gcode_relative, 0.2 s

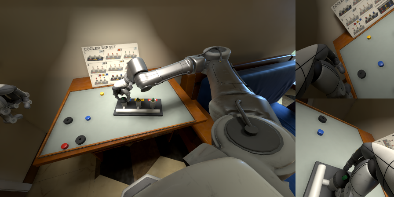R 563 -114 91, -1 -2 -100, 74 68 -2, 29, tips 13 19 134, 16 82 136, 6 47 80, -11 43 71. L 528 237 225, 0 0 -100, -97 26 0, 15, tips 16 -28 122, 18 -73 123, 7 -47 80, -11 -44 71. Base. Camera 126 -40 506, 62 -35 -70, -49 -87 0

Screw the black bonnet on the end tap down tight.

T1 G91 G1 X-0.3 Y-0.1 Z0.1 A0.1 B0.0 C19.9 S29.0
T2 G91 G1 X0.0 Y0.0 Z0.0 A0.0 B0.0 C0.0 S15.6
